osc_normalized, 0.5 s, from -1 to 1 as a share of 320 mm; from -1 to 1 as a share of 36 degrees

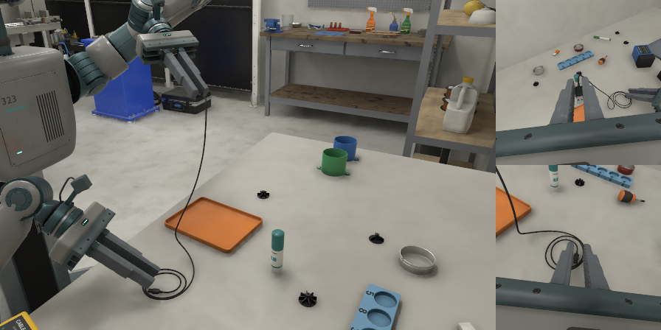R 602 -196 42, 77 23 -60, 29 -96 0, 18. L 580 53 335, 76 -40 -52, -47 -88 0, 14. Base. Camera 999 -632 544, -36 82 -44, 91 40 0

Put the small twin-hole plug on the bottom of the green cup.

[0.020, 0.010, -0.059, 0.001, 0.002, -0.047, 0.72, 0.000, 0.000, 0.000, 0.000, 0.000, 0.000, 1.00, 0.000, 0.000, 0.000]
